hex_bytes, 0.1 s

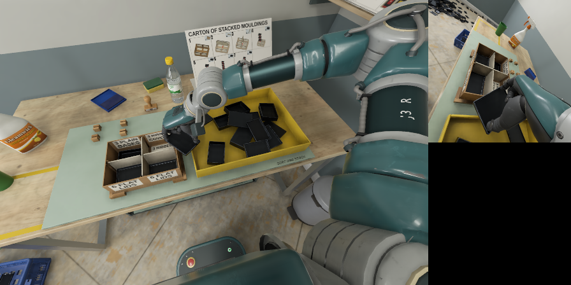R -108 437 313, 1 100 1, -99 1 11, 55, tips 13 -1 125, 14 94 126, 6 44 74, -10 40 66, -21 39 60. Base. Camera 577, 0 83 56, 100 0 0

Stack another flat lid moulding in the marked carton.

85E9187FB80D7FE6B553F800800800800800800800800800800800800800800800800800800
